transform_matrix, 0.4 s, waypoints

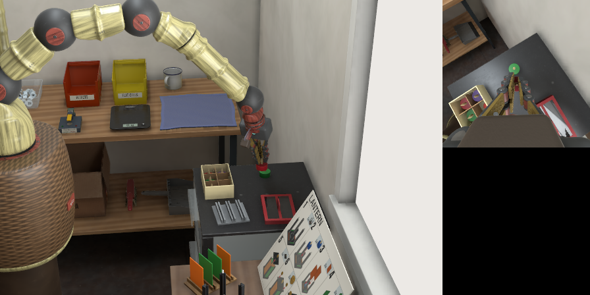R 750 318 101, 12 38 -92, 96 -29 1, 8. Camera 864 -1671 1255, -11 86 -49, 99 12 0
matrix: 0.260 0.958 0.123 0.750 0.878 -0.288 0.382 0.318 0.401 0.009 -0.916 0.101; gripper: 0.008

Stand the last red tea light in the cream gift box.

matrix: -0.170 0.983 -0.071 0.644 0.901 0.185 0.392 0.286 0.398 0.003 -0.917 0.101
